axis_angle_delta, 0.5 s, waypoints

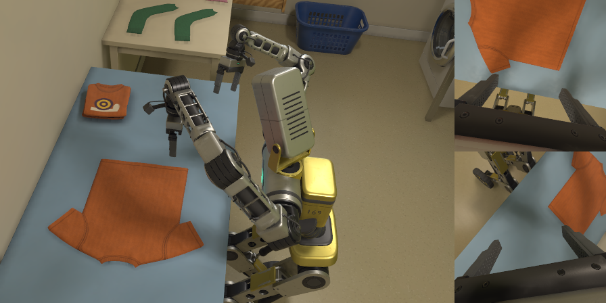R 264 -372 263, 14 39 -91, 52 75 40, 110. L 403 -25 302, 0 0 -100, 0 -100 0, 110. Base. Camera 272 1096 1368, -2 -72 -70, -99 -6 10

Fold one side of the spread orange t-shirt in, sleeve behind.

right position: 7.8 9.8 -8.7; rotation: 0.39 0.69 -0.61 31.5
left position: 0.0 0.0 0.0
base: 0.0 0.0 0.0
